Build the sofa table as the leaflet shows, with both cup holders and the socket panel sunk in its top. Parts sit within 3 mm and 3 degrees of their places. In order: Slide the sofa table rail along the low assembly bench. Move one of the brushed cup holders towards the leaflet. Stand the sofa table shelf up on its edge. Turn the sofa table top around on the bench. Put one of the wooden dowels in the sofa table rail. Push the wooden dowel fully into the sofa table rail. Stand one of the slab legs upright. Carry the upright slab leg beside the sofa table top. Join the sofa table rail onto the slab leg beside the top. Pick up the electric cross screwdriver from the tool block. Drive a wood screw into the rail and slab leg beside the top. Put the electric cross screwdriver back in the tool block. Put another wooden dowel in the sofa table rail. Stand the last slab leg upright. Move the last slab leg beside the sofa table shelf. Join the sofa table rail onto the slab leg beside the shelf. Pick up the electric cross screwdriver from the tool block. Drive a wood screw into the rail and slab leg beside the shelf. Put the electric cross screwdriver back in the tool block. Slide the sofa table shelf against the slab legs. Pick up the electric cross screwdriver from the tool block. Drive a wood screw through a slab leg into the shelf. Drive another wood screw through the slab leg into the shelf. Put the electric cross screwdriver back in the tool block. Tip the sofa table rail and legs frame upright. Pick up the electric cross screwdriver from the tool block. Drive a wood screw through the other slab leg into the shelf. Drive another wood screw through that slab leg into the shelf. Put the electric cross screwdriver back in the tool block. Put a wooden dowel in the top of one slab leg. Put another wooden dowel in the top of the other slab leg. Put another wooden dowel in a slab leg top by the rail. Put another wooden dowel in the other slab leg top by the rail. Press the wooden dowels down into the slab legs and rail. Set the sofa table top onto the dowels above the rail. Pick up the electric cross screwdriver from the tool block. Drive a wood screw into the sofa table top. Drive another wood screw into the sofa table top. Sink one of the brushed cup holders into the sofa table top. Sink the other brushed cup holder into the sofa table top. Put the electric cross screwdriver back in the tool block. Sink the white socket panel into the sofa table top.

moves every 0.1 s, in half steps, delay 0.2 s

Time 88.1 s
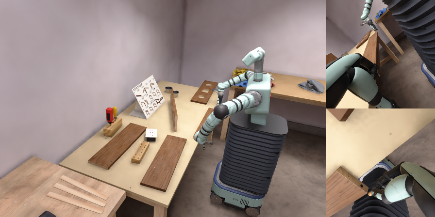C528 R644753753467525409527595516000t514535603i518545605m503544605e715679777 L586761606519596522478526406036t513514602i517465554m505467554e589661551

R489516507 L484532512
R491510503 L487520508499500502500
R496504501500500500500 L494508504
hold
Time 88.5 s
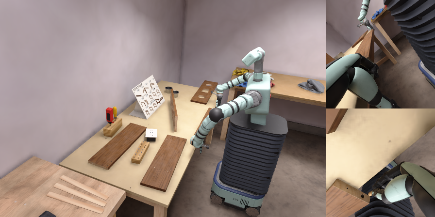C528 R642758755463523410532594511000t514535603i518545605m503544605e712684776 L582771608521595521475526407036t513514602i517465554m505467554e586670557

L500498500
hold
hold
R499496497 L504498501
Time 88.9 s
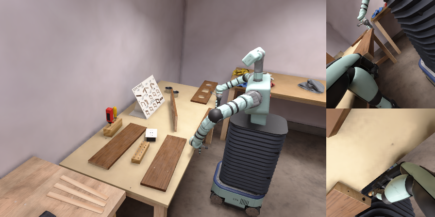C528 R641759755463523410532594511000t514535603i518545605m503544605e711685776 L581773609520596521474526407036t513514602i517465554m505467554e585671558

R497496495 L504498506
R497496489497498501500 L507496511
R496498486495496503500 L508496515
R496498486497496503500 L506498513
R497498489497496501500 L505498510
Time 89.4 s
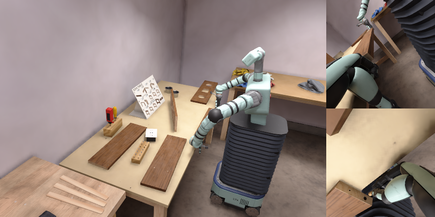C528 R640759754464523410532594511000t514535603i518545605m503544605e711686776 L582773610520596521474526407036t513514602i517465554m505467554e585671559

R499496491
R500496494500500500500 Li501500499
L502496501i501499499m500499500
L502496501498500499500i501499499
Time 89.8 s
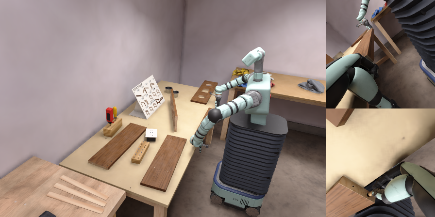C528 R639759752466520408531595509000t514535603i518545605m503544605e709687776 L583773612520596521474526407036t513514602i517465554m505467554e585671559

hold
Li500500501m500500501
hold
R501498498 Lm500501502
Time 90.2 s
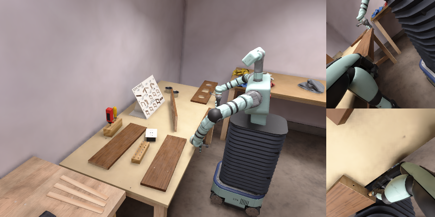C528 R639759751466520408531595509000t514535603i518545605m503544605e710687776 L583773613521596520475525407036t513514602i518464553m505466554e585671559

R501500498500498500500 Li499501501
R501498498 Li498501501m500500501
R499498496 Li498501500m500499499
R499498496 Lm500499498
R499496496 Li501500499m500499498
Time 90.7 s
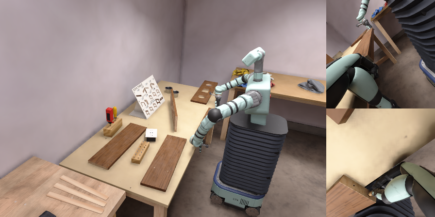C528 R639759751467520408531595510000t514535603i518545605m503544605e709687776 L583773613521596520475525407036t513514602i516465554m505467555e585671559

R499496496 Lm500499498
R499498496 Li501499500
Lm500500501
R499496496 Lm500501502
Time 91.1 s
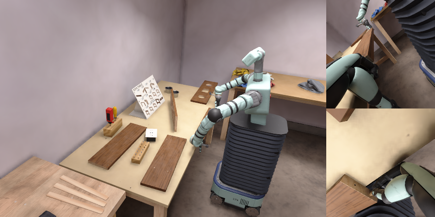C528 R639759750467520408531595510000t514536603i518545605m503544605e709688776 L583773613521596520474525407036t513514602i517465553m505465552e585671560

Li501499501
hold
R501498496 Lm500501501
hold
Rt500505499 Li499500500m500499500
Rt499500500i499500499m500500499 Li499501500m500499499
Rt499493501i500506500m500507500 Li499501500
Rt499487501i500511500m500511500 Li499501500
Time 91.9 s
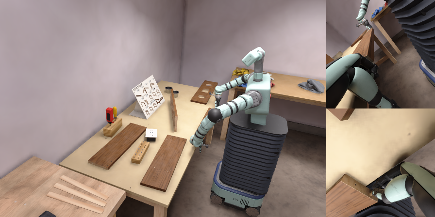C528 R639759750467520408531595510000t514536603i518544605m503544605e709688776 L583773613521596520475525407036t513514602i517464553m505466554e585671559

Rt499488501i500510501m500511501
Ri499508501
Ri499503500 Li501499500m500500501
Ri499500500m501500500
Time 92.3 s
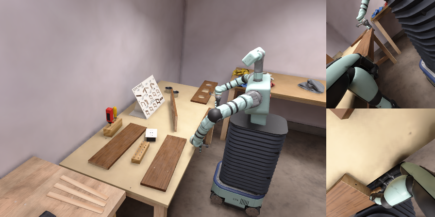C528 R639759749467520408531595510017t513525604i518555605m503555605e709688775 L583773613521596520475525407036t513514602i516466553m505466553e585671559

Ri500499500
Rm500499500 Lm500500501
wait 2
R504496506 Lm500500499
R508496515
R512496523
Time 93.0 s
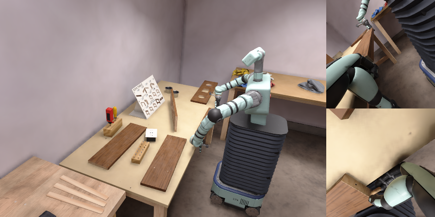C528 R639759750467520408531595510020t513523604i517556605m503555605e709688775 L583773613521596520475525407036t513514602i517465553m505466554e585671559

R515496530
R517492533
R515488530
R513490523 Li500501500
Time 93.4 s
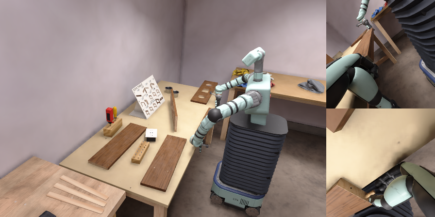C528 R641759755467520408531595510020t512523604i517556605m503555605e710687776 L583773613521596520474525407036t513514602i517465553m505466553e585671559

R509492518
hold
Lm500500501
R501496498 Li500499500m500499501
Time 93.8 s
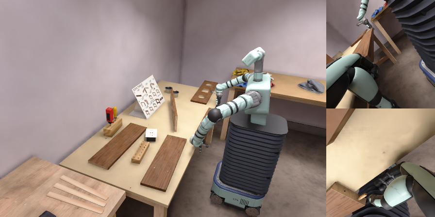C528 R643757760466520408531595510020t512523604i517556605m503555605e710685776 L583773613521596520474525407036t513514602i517465553m505466553e585671560

hold
Rt500497500i500503500m500503500 Lm500499501
Rt500492500i500509500m500509500
Rt500488500i500512500m500512500
hold
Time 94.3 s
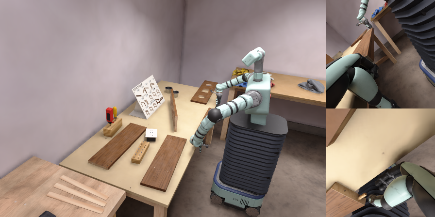C528 R643757761467520408531595510023t512521604i517557605m503557605e710685776 L583773613521596520475525407036t513514602i517465553m505466554e585671559

Lm500501500
Lm500501499
Lm500501499
Lm500501499
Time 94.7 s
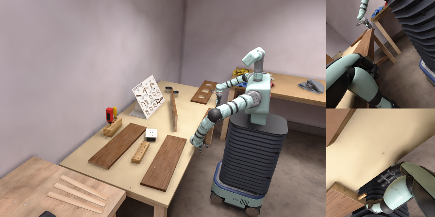C528 R643757761467520408531595510044t512511604i518568605m503568606e710685776 L583773613521596520475525407036t513514602i517465553m505466554e585671559

Lm500500499
Lm500499500
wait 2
Rt500488500i500487500m500488500 Li500501500
Rt501478499i501483500m500482499
Rt501478498i500476493m501477491
Ri499476490m501478488
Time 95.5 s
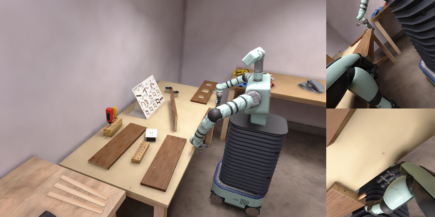C528 R643757761467520408531595510045t512504605i518561606m503562606e710685776 L583773613521596520474525407036t513514602i517465553m505466553e585671560

Ri498479488m501480485 Li500499500
Ri498485488m500483483
Ri499491490m500485482
Ri499495492m500491485
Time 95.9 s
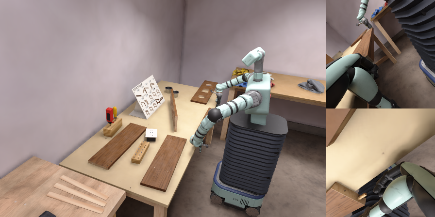C528 R643757761467520408531595510034t513487602i517533594m504534591e710685776 L583773613521596520474525407036t513514602i517465553m505466553e585671560

Ri500497492m500497488
Ri500498493m500500491
Ri500499493m500502492
Ri500500493m500503493
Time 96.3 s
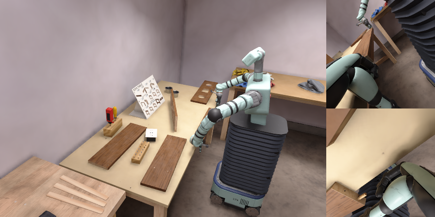C528 R643757761467520408531595510025t513486602i516525582m504523572e710685776 L583773613521596520474525407036t513514602i517465553m505466553e585671560

Ri500500493m500503493
R505498497501498504500i500501493m500504494
R508498496500494506500i500501493m500504494
R511498493501488511500i500502493m500505494
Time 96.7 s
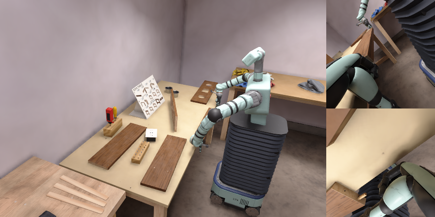C528 R643757761467520408530595510027t513486602i516525573m504526562e710685776 L583773613521596520474525407036t513514602i517465553m505466553e585671560

R514498490501484515500i500502494m500505495
R516500488501480521500i501503494 Li500501500
R521500488500476525500i501503494m500502498 Li500501501
R523500487500474525500i501503494
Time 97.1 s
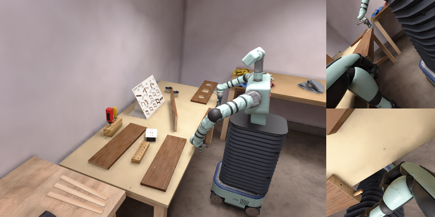C528 R646757759474518405519597513031t513486602i516527564m504533555e712685776 L583773613521596520474525407036t513514602i517465553m505466553e585671560

R523500487502474526500i500504495 Li500499500
R521500486502474526500i500504495
R521500486502474526500i500504496 Li500499499
R523500487502474526500
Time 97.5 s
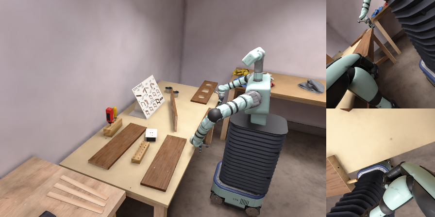C528 R651758756490515402497599516034t513486602i517532557m504534554e716687774 L583773613521596520474525407036t513514602i517465554m505466553e585671560

R521500488502474528500
R518502489502474528500
R514502490502474526500
R509500492502474526500
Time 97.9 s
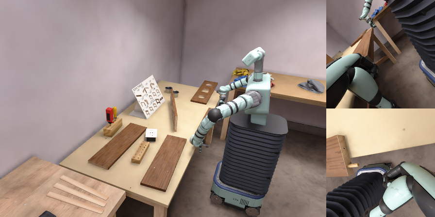C528 R656759753507517402473595514036t513486602i517535554m504534554e719689773 L583773613521596520474525407036t513514602i517464553m505466553e585671560

R506500494502474528500
R506502496503474528500
R504502495504476527500
R503500497502476526500
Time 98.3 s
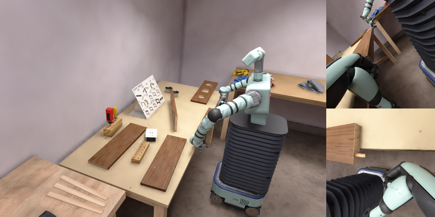C528 R658760752523522405451587508036t513486602i517535554m504534554e721692771 L583773613521596520474525407036t513514602i517464553m505466553e585671560

R503502497502474528500
R503502497503476528500
R505502497504476527500
R504502495503476528500
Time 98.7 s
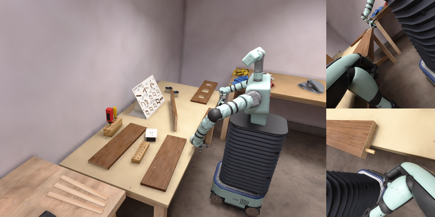C528 R659761752535530411433574499036t513486602i517535554m504534554e721695770 L583773613521596520474525407036t513514602i517464553m505466553e585671560

R503502497503476528500
R505504497504476527500
R505504497504476527500
R503502497503476528500
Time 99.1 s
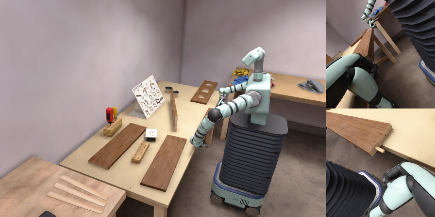C528 R660763752544541420420558487036t513486602i517535554m504534554e721699768 L583773613521596520474525407036t513514602i517464553m505466553e585671560

R503502497503476528500
R504504499503476528500
R504504499503476528500
R505504497503476528500
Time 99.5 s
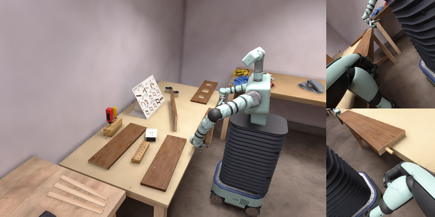C528 R661764752547554430413540472036t513486602i517535554m504534554e722702766 L583773613521596520474525407036t513514602i517464553m505466553e585671560

R503504499503476528500
R498504499503476528500e494520486
R496504501505476529500
R492504504506478527500
